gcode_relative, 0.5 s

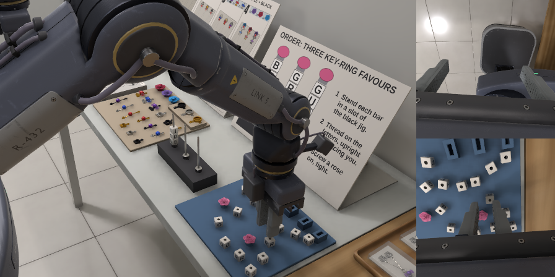R 569 -173 50, 0 0 -100, 3 -100 0, 20. L 262 216 230, 0 0 -100, 0 -100 0, 110. Base. Camera 230 -654 615, 35 75 -56, 91 -42 0

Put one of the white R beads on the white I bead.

T1 G91 G1 X1.5 Y-5.6 Z-2.7
